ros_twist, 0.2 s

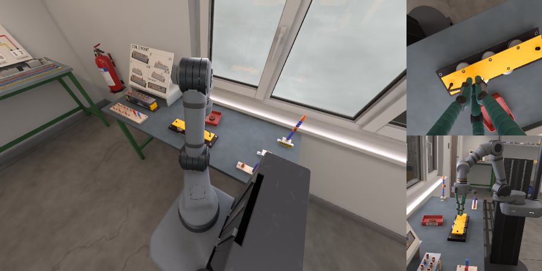R 288 -389 74, 6 -1 -100, 93 35 5, 9. Base. Head -59 49. Camera -19 103 670, 34 -56 -75, -86 -51 0

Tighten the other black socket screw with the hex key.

twist: {linear: {x: -0.022, y: -0.071, z: 0.000}, angular: {x: -0.02, y: -0.04, z: -1.05}}
gripper: {position: 0.000}
cmd_vel: {linear: {x: 0.000, y: 0.000}, angular: {z: 0.00}}
head: {pan: 0.00, tilt: 0.00}
